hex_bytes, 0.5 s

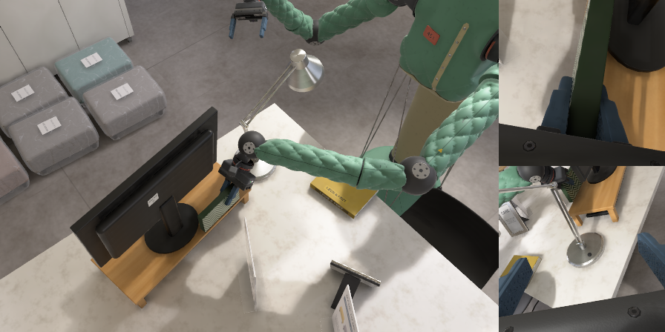R -34 1170 1332, -17 34 -92, -93 26 27, 110. L -106 1333 734, -44 74 -51, -75 1 66, 21. Camera 1498, -2 84 54, 100 2 0

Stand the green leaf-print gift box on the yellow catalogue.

8037F67FF80080080000054059C4EC7B6805854FE5
